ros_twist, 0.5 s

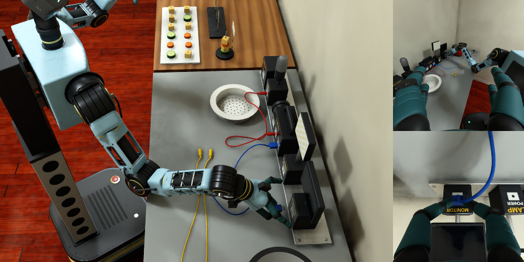R 412 -689 957, 67 -38 -64, 49 87 0, 14, tips 18 -16 131, 19 14 130, -19 71 128, -19 -71 128. L 431 65 1239, -18 -96 -22, -98 16 11, 112, tips 19 66 131, 19 -66 131, -19 -66 131, -19 66 131. Base. Camera -92 -1047 1981, 34 54 -77, 85 -53 0

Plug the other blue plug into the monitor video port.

right_twist: {linear: {x: 0.034, y: -0.023, z: -0.028}, angular: {x: -0.01, y: 0.00, z: 0.00}}
right_gripper: {position: 0.000}
right_thumb: {thumb_x: 0.000, thumb_y: 0.000, thumb_z: 0.000}
right_index: {index_x: 0.000, index_y: 0.000, index_z: 0.000}
right_middle: {middle_x: 0.000, middle_y: 0.000, middle_z: 0.000}
right_ring: {ring_x: 0.000, ring_y: 0.000, ring_z: 0.000}
left_twist: {linear: {x: 0.000, y: 0.000, z: 0.000}, angular: {x: 0.00, y: 0.00, z: 0.00}}
left_gripper: {position: 0.112}
left_thumb: {thumb_x: 0.000, thumb_y: 0.000, thumb_z: 0.000}
left_index: {index_x: 0.000, index_y: 0.000, index_z: 0.000}
left_middle: {middle_x: 0.000, middle_y: 0.000, middle_z: 0.000}
left_ring: {ring_x: 0.000, ring_y: 0.000, ring_z: 0.000}
cmd_vel: {linear: {x: 0.000, y: 0.000}, angular: {z: 0.000}}
